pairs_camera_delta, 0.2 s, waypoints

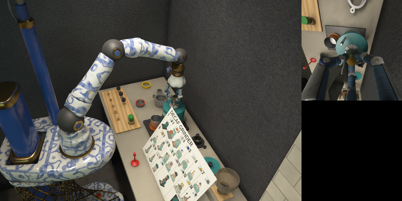R 129 -20 1423, -2 75 66, 100 7 -5, 18, tips 0 -17 146, 15 8 146, -15 8 146. Base. Camera 1957, 2 -74 -67

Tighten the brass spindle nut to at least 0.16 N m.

position x=+2 y=-2 z=-2 rotation rx=-0.5 ry=+21.7 rz=+18.6 grip=-15 thumb thumb_x=+0 thumb_y=+18 thumb_z=-10 index index_x=-24 index_y=-9 index_z=-15 middle middle_x=+22 middle_y=-15 middle_z=-14 | base forward=+0 left=+0 turn_left=+0.0
